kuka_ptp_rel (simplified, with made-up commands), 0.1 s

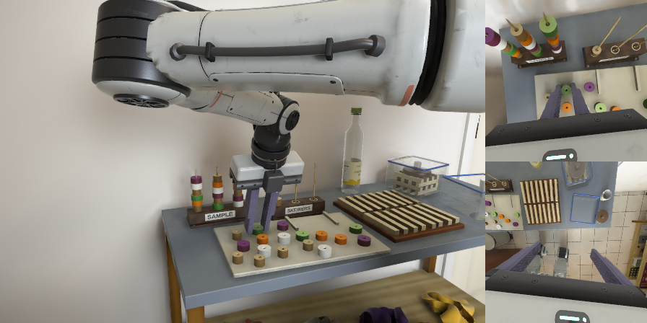R joints 125 31 -99 96 -59 97 -116, 422 -127 299, 0 0 -100, 0 -100 0, 128. L joints 93 67 -110 108 68 -62 59, 503 359 25, 34 6 -94, 18 -98 0, 23. Torso joints 285. Base. Camera -153 477 343, 96 -13 -26, -14 -99 -1

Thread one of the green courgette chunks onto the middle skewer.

L: PTP_REL {A1 0.30, A2 0.13, A3 0.20, A4 0.16, A5 0.30, A6 -0.40, A7 -0.18}
L: GRIP(18.7)
